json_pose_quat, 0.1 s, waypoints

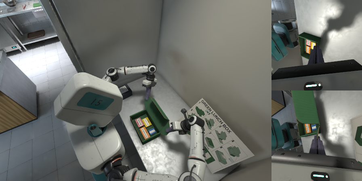R 455 -176 174, -24 38 -89, 79 -45 -41, 2. L 507 128 174, -37 -29 -88, 90 13 -41, 2. Base. Camera 106 -349 1066, 32 53 -78, 82 -57 -4
{"right": {"position": [0.455, -0.176, 0.174], "rotation": [0.233, -0.852, -0.468, 0.014], "gripper": 0.002}, "left": {"position": [0.507, 0.128, 0.174], "rotation": [0.051, -0.616, -0.750, 0.235], "gripper": 0.002}, "base": [0.000, 0.000, 0.000]}

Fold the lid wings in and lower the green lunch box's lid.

{"right": {"position": [0.443, -0.161, 0.181], "rotation": [0.159, -0.948, -0.272, 0.040], "gripper": 0.000}, "left": {"position": [0.490, 0.120, 0.181], "rotation": [0.067, -0.430, -0.886, 0.157], "gripper": 0.000}, "base": [0.001, 0.000, 0.000]}
